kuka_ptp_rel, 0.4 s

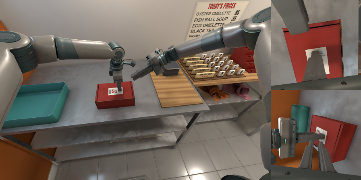R joints 108 31 -140 85 -165 -47 -24, 658 -70 992, -7 86 -50, 4 -50 -87, 14. L joints 97 13 -109 85 97 -74 -20, 650 22 911, 3 2 -100, -100 0 -3, 0. Torso joints 703. Base. Head -7 46. Camera 135 -11 1429, 69 -9 -72, -13 -99 0

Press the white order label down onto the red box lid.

R: PTP_REL {A1 1.77, A2 1.08, A3 -0.84, A4 0.65, A5 -0.21, A6 -1.13, A7 0.43}
R: GRIP(50.5)
L: PTP_REL {A1 3.91, A2 3.04, A3 2.13, A4 3.60, A5 2.34, A6 -3.25, A7 0.00}
L: GRIP(0.5)
